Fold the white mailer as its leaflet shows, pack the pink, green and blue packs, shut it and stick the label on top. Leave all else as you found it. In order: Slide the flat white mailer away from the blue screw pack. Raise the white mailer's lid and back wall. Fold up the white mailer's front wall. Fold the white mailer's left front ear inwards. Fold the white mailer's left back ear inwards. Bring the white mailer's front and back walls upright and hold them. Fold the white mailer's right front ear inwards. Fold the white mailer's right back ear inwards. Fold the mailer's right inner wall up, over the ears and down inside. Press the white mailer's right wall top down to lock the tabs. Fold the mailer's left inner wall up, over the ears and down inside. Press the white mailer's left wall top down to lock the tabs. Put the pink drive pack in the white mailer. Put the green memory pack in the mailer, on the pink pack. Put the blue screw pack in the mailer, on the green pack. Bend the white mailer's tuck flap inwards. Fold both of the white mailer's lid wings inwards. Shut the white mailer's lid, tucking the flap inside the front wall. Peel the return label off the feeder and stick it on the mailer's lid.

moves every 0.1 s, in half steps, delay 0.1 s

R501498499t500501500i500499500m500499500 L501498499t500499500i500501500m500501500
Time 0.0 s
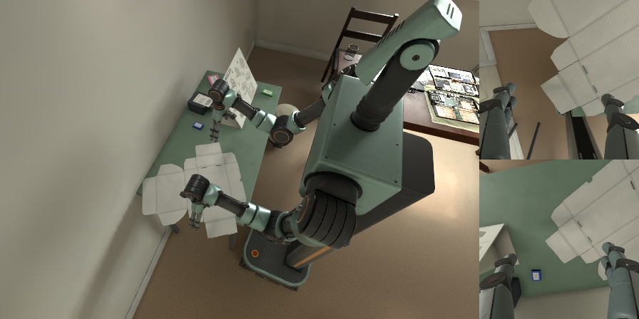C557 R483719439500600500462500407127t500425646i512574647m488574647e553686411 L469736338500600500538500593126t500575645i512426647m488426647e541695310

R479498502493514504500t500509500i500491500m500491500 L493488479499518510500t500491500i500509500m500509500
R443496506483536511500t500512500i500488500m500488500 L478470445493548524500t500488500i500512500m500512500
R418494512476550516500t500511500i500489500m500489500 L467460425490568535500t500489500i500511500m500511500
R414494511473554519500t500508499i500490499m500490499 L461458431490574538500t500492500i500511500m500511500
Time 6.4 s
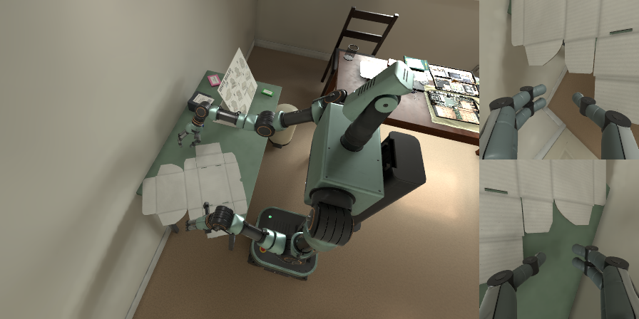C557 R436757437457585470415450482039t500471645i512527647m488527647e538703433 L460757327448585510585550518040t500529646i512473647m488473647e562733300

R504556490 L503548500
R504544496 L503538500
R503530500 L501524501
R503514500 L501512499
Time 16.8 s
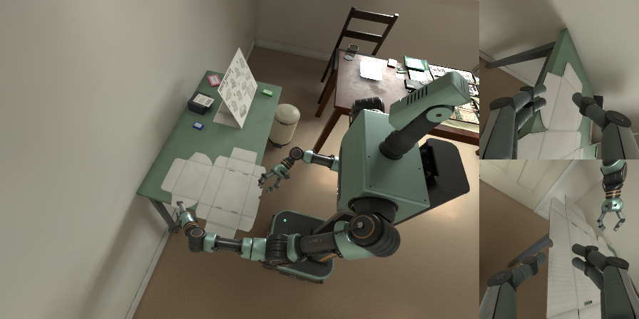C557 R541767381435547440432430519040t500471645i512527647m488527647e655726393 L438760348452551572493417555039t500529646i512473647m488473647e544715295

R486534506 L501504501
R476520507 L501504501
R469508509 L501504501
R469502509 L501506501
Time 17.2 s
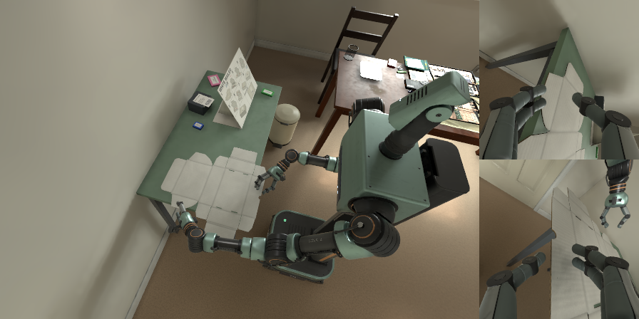C557 R537773383435547440432429519040t500471645i512527647m488527647e651728396 L438761349452551572493417555039t500529646i512473647m488473647e543714296

R479496507 L503506500
R490482504 L503504500
R499466504499498501500 L503504500
R501448504496496501500 L501504501
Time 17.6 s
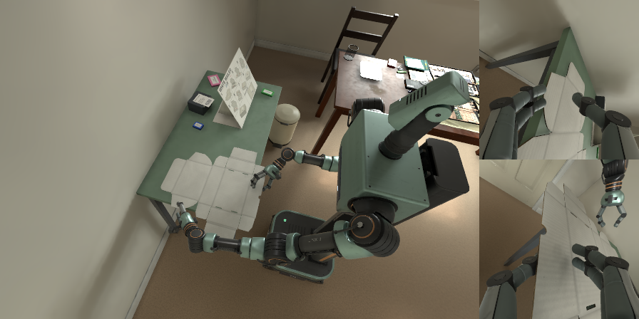C557 R532771384435547440432429519040t500471645i512527647m488527647e646730397 L438763349452551572493417555039t500529646i512473647m488473647e543714296

R500434506494494503500t500501500 L501504501
R496426507493492501500 L500504500
R494426509493492501500 L500504500
R494426509494494503500 L501504501
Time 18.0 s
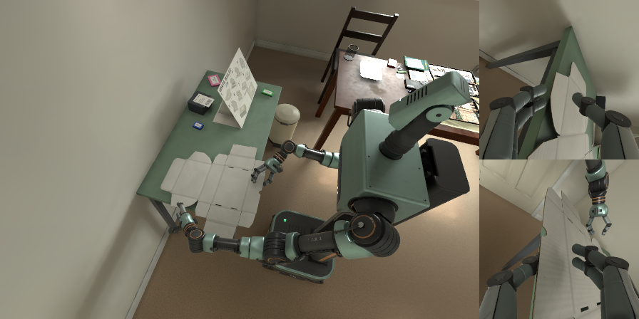C557 R532757385438544435431430518040t500471646i512527647m488527647e645731401 L438765349453551572493417555039t500529646i512473647m488473647e542713296

R493430507493494501500 L504504504
R493438507493494501500 L509502520
R494454506494496503500 L512500537
R497476503 L515496548
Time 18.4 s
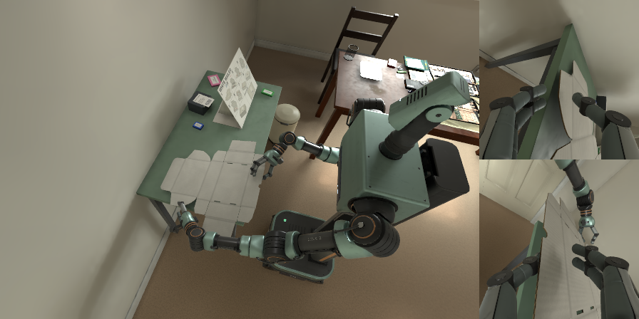C557 R530744387440540431431430519040t500471646i512527647m488527647e642732407 L438766352452551572493417555039t500529646i512473647m488473647e542713298

R500496500 L516496547
R507532496503502500500 L513496538
R514564491507506499500 L510498530
R514580489507508499500 L509498517
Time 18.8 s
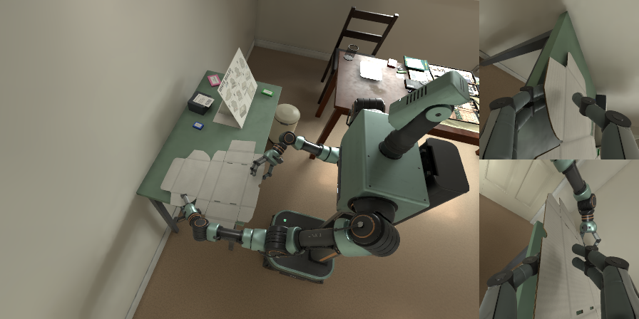C557 R530747387439541432432429519040t500471646i512528647m488528647e642732407 L440765361452551571493417555039t500529646i512472647m488473647e544714303

R511580489507508499500 L506500506
R508582491508508497500 Lm500498500
R507578493508508497500
R504568496507506499500
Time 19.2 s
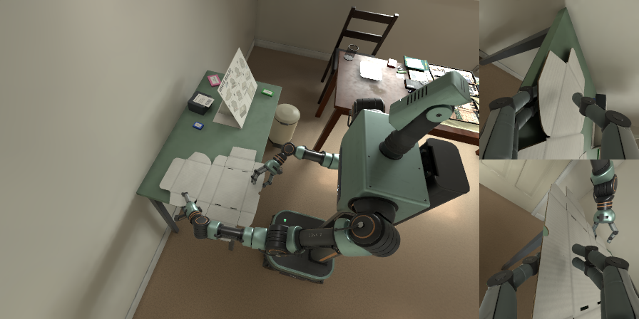C557 R532764384436545438432429519040t500471646i512528647m488528647e646731400 L441765362452551572493417555039t500529646i512472647m488474646e544715304

R506552494504504499500 Lm500497501
R518526493 Lm500496501
R537508491
R544500490 Lm500496501
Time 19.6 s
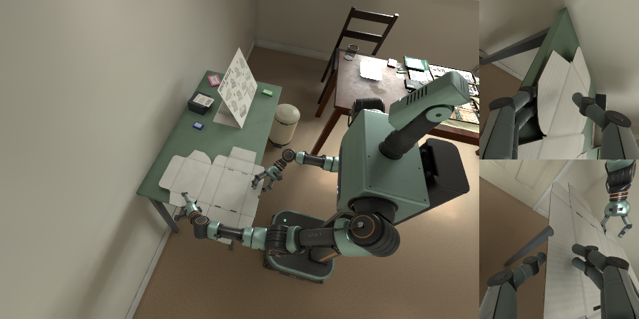C557 R535774383435547440432429519040t500471646i512528647m488528647e647730397 L441765362453551572493417555039t500529646i512472647m488474647e544715304

R541498490
R525498494 Lm500495501
R511498497 Li500501500m500495500
R501498499
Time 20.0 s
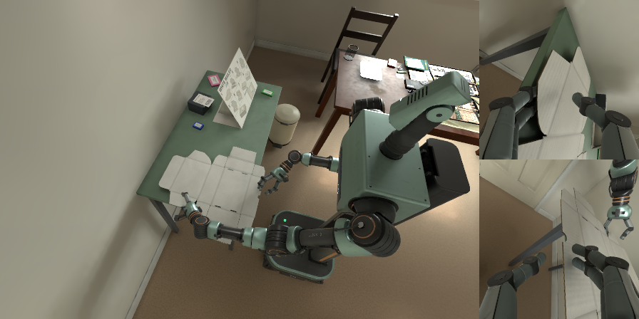C557 R542774381435547441432429519040t500471646i512528647m488528647e654727395 L441765362452551572493417555039t500529646i512472647m488473647e544715304

hold
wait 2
R500456506501498501500t500509500i500492500m500492500 Lm500494500
R494414514507494504500t500503500i500498500m500498500 Li500502499m500494501
R470416521523480517500t500509497i500493498m500493498
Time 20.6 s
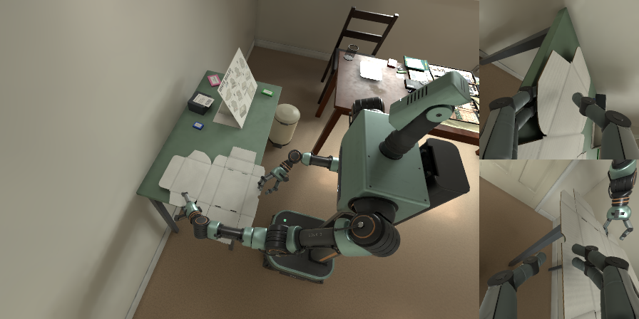C557 R541770382435547440432429518037t500473646i512526647m488526647e654727395 L441765362453551572493417555039t500529646i512472647m488473646e544715304

R442436524540466528500t500505500i500495500m500495500 Lm500494501
R422458527551456536500
R414476528558450541500t500502501i500497501m500497501
R414494528558448541500t500502500i500498500m500498500
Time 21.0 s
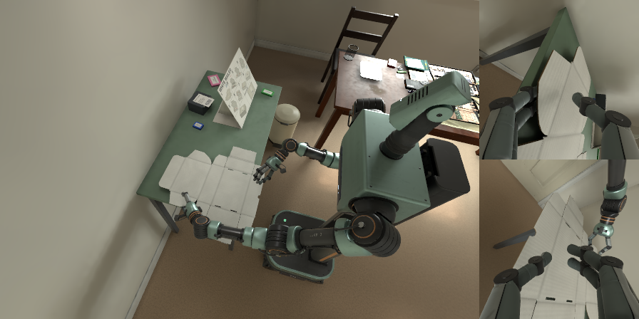C557 R531756387440552439446418484023t500481645i512520646m488520646e642731400 L441765362452551572493417555039t500529646i512473646m488472647e544715304

R420510525554452539500t500511496i500492497m500492497
R448544516536468527500t500503499i500498499m500498499
R476570507518484513500t500507497i500494498m500494498 Li500500501
R494564503t500495503i500502502m500502502
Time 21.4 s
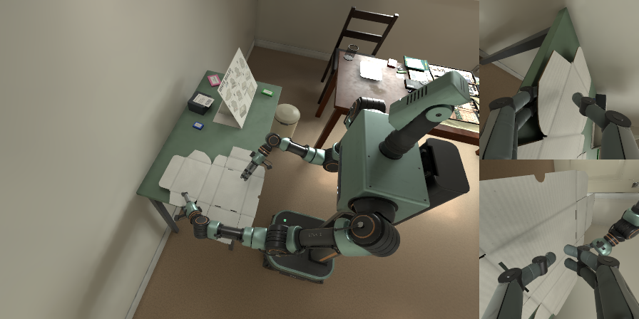C557 R515760392445559440480422441010t500487643i512515645m488515645e623733406 L441765362453551571493417555039t500529646i512473646m488473647e544715304

R501542501503500503500
R503524500t500495502 Lm500494501
Rt500495501 Li500501499
Rt500493502
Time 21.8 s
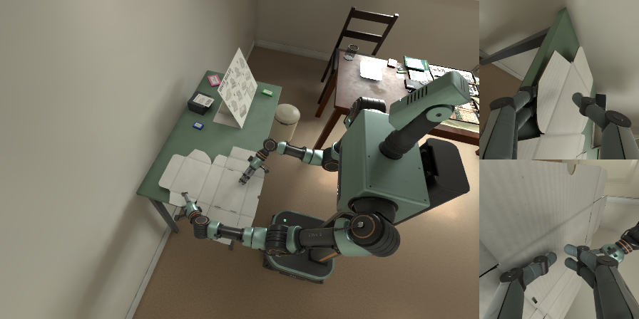C557 R514769392445559441484423438011t500488644i512516647m488516647e623733406 L441765362452551572493417555040t500529646i512472647m488472647e544715304

Rt500491503 Lm500495500
Rt500490503 L503500500499502501500
Rt500489503 L510486499499512513500i500502499
R504506499499500499500t500488503 L516470496499524527500
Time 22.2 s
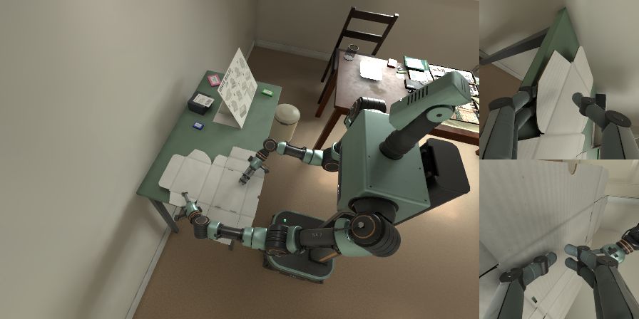C557 R514770392445559441484424438012t500488644i512516647m488516647e623733406 L441765362453551572494417555040t500529646i512471647m488472647e544714304

Rt500487504 L523456494497532540500m500499500
Rt500486504 L531450494495536545500m500503500
Rt500485504 L537450491493536550500i500504500m500504500
Rt500484505 L540454491495536551500i500505500
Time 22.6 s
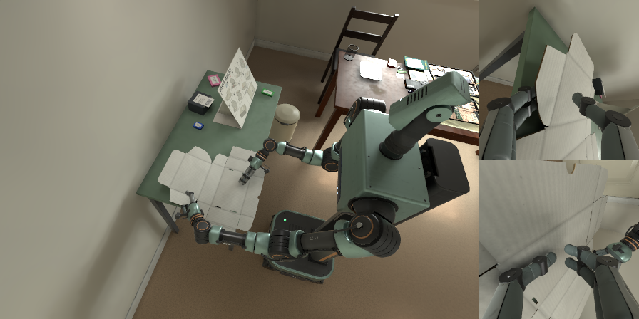C557 R514769392445559441484423438012t500487643i512516647m488516647e623733406 L446758361457542580527421555043t500529646i512470647m488468647e548718299

R503510500t500483505 L542462488493536552500i500506499
Rt500482505 L544466487492536551500i500508499m500503500
Rt500480505 L548470485490534552500i500508498m500503499
Rt500479505 L551474485493534552500i500509498
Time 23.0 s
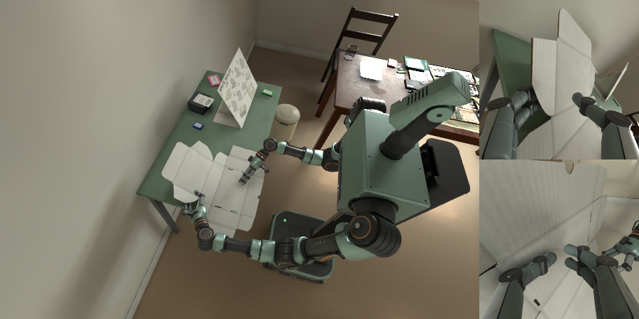C557 R514769392445559441484423438012t500488643i512516647m488516647e623733406 L455749359465531588567443547042t500529646i512469647m488471647e553721293

Rt500479506 L552478484493534552500
Rt500478506 L554480483489532554500i500508499
L556486483489530554500
Rt500478505 L559490480489532554500
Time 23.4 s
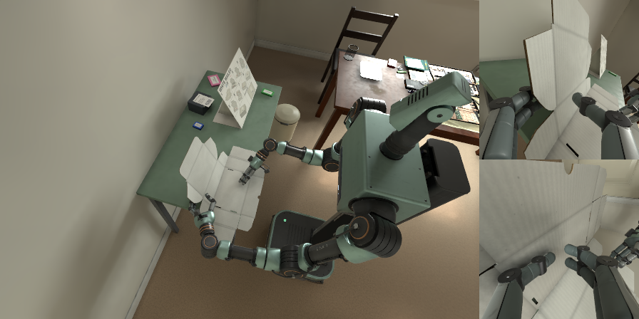C557 R514769392445559441484423438014t500485644i512516647m488516647e623733406 L466744355476526594593477530040t500529646i512472646m488473646e558724287

Rt500478505 L562498477488532555500
Rt500478504 L563504475488530555500m500499500
L563514478486526554500i500503499
Rt500478504 L563520478485524555500
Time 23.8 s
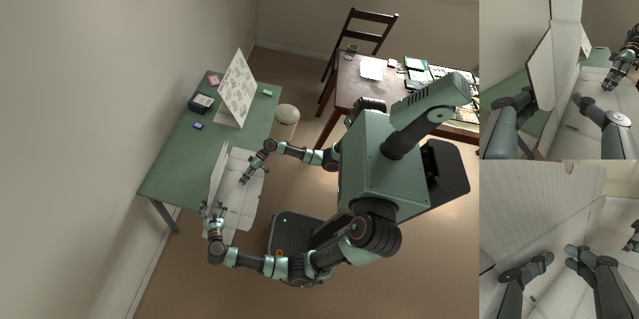C557 R514769392445559441484423438016t500484645i512516647m488516647e623733406 L479744350487527595598518508038t500529646i512475646m488473646e565726279

Rt500478504 L563530478486522557500i500502499
L559536480489518557500
L555544481492514557500i500501500
L547546484493510552500
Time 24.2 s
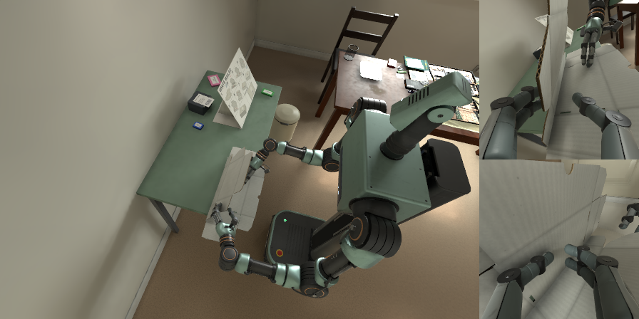C557 R514769392445559441484423438016t500483645i512516647m488516647e623733406 L492750345489532594582556491039t500529646i512474646m488472646e576728272

L535542490496506544500i500501500
L518524496499504527500
L489488506500500489500
L465458516502494455500i500503499
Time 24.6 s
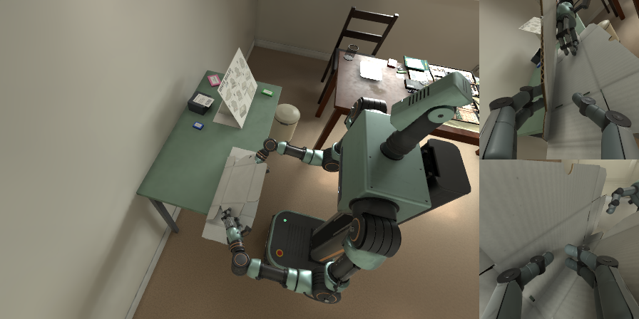C557 R514769392445559441484423438016t500483645i512516647m488516647e623733406 L500758342484530594561578485040t500529646i512471647m488472646e585729269

Rt500479503 L445446522507488439500
L439452524508486438500
Rt500480503 L435458526511482438500
Rt500480504 L435468526514478440500
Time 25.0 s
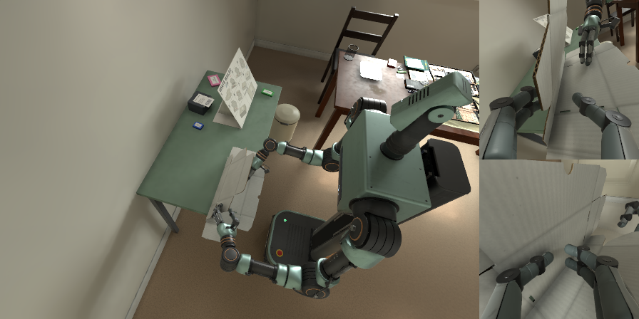C557 R514769392445559441484423438017t500483645i512516647m488516647e622733406 L490749346490531595586550493039t500529646i512474646m488472646e573728274

L437478527515474442500
L435486529515472442500i500500501
L437494527512470445500
L438502526511468446500i500499500
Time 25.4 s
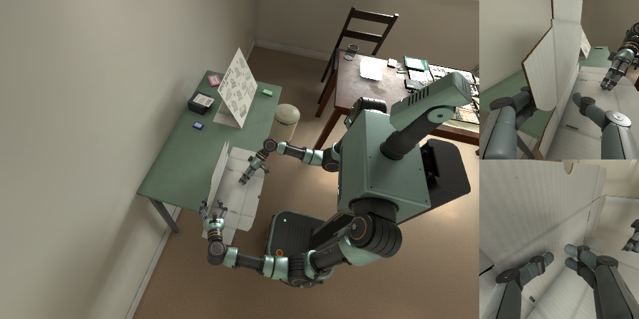C557 R514769392445559441484423438016t500483644i512516647m488516647e623733406 L476743351486526595599508513039t500529646i512474646m488472646e562725282

L442508524512468445500
Rt500480505 L448510522511470449500
L469506514505480469500
hold
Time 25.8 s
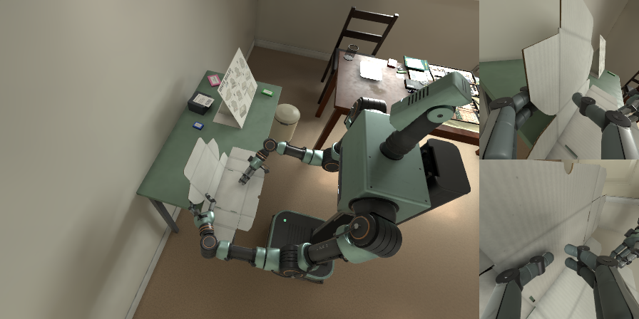C557 R514769392445559441484423438016t500483644i512516647m488516647e623733406 L463745356475526593589468533040t500529646i512473646m488472646e556723288

Rt500480505
hold
L499500496
L491500466
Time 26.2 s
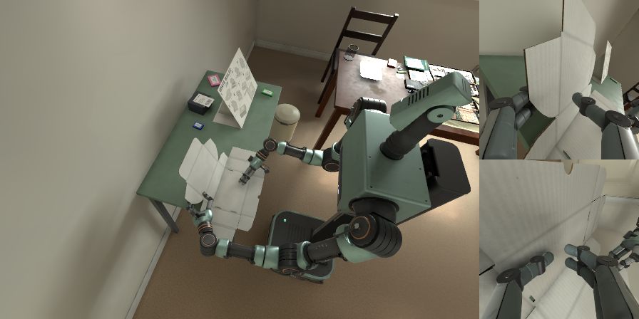C557 R514769392445559441484423438016t500483645i512516647m488516647e623733406 L462745356473526592586463536040t500529646i512472646m488472646e556723289

Rt500481504 L491500438499502501500
L521502428490506516500
L560508436483512531500
L596510457478518543500
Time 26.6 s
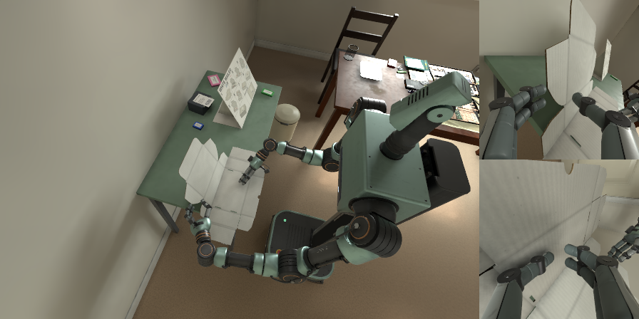C557 R514769392445559441484423438016t500484645i512516647m488516647e623733406 L462745346473528592588468535040t500529646i512472646m488472646e556722282

R503508503 L612510481476520547500
R500486503500500497500 L620512492475522548500
R494462503501498496500 L619512496475522548500
R470464504501490490500 L622510502476522550500
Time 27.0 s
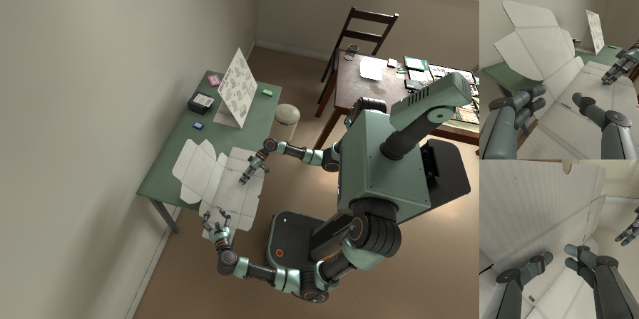C557 R514767392445559441483423438021t500479646i512516647m488516647e622733406 L484748339475535590597504525040t500529646i512472646m488472646e576727268

R446480503501484484500t500502500 L617508509478522548500
R432492503500480480500t500513498 L613512527476522547500
R434498502500480480500t500515497 L606512546476520544500
R443512503503482483500t500511497 L605512559476520544500
